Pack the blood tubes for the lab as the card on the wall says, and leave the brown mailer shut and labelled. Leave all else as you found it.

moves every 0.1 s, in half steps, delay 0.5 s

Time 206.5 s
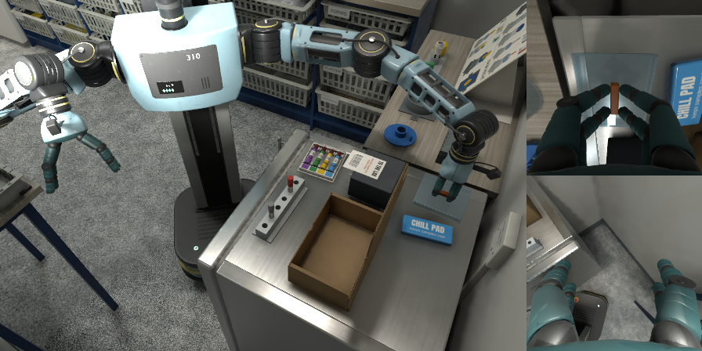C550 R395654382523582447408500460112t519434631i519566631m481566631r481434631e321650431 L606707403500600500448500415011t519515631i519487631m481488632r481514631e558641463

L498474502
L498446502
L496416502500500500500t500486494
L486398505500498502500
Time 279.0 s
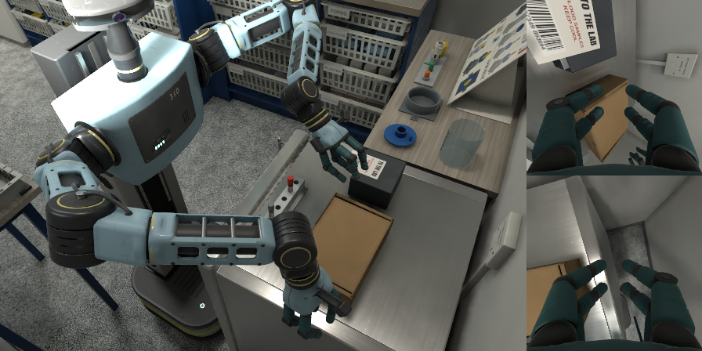C550 R513682314519596482430500428019t519482631i519518631m481518631r481482631e426618325 L542680400556566449548425456030t518523631i519477631m481477631r481523631e516629503

B495500519
B490501538
B486501552
B486501555
B488500548
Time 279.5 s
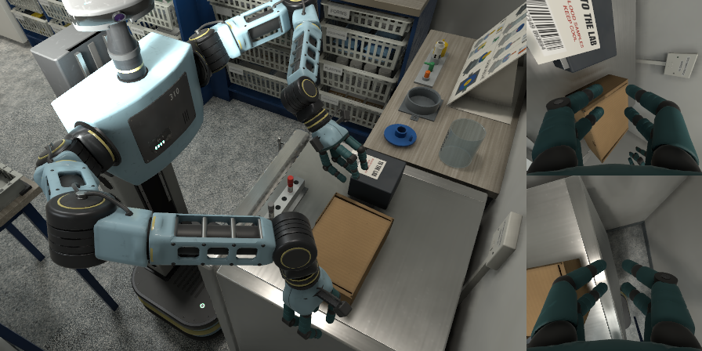C550 R513683314520596482431500428019t519482631i519518631m481518631r481482631e426618326 L543680401556566449549425456030t518523631i519477631m481477631r481523631e516629504

B492500532
hold
hold
hold
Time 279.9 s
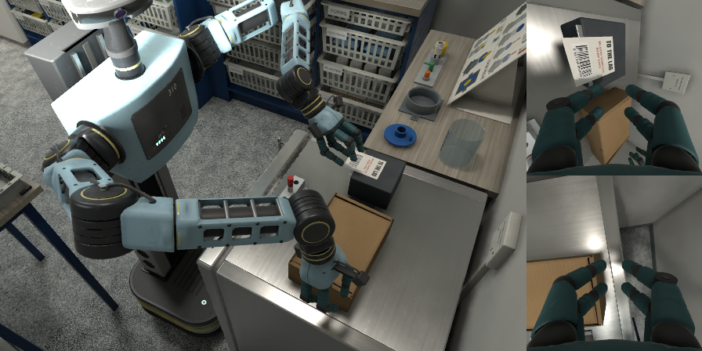C550 R524683332522596484440500420019t519482631i519518631m481518631r481482631e436618331 L542680421562566457554425462030t518523631i519477631m481477631r481523631e502629520

hold
hold
hold
hold
